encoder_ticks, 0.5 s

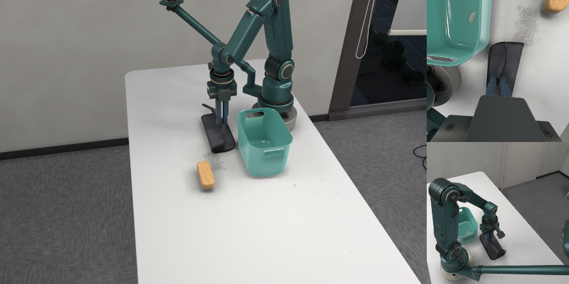R joints 22 7 136 1 38 -69, 153 -103 982, -2 1 -100, 73 -68 -2, 8. Camera 1017 433 1709, -65 -43 -62, -55 83 0
2298,2127,3599,2055,2479,1259,8

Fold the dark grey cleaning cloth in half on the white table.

2274,2161,3689,2066,2363,1282,8
